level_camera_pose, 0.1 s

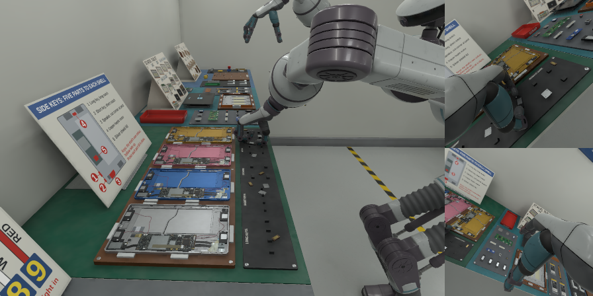R 181 84 1377, 0 100 0, -100 0 10, 119, tips 21 -14 152, 30 130 154, 6 130 155. L 108 450 1040, -1 100 5, 95 2 -30, 18, tips 24 -31 133, 26 -83 135, 9 -55 90. Base. Camera 444, 0 41 91, 100 1 0
R545521594500600500400500510119t500500500i500500500m500500500 L527612510499600505595502470018t500500500i500500500m500500500 B500500500

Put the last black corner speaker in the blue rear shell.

L527612510499600505595502470003t500496499i500504499m500500496
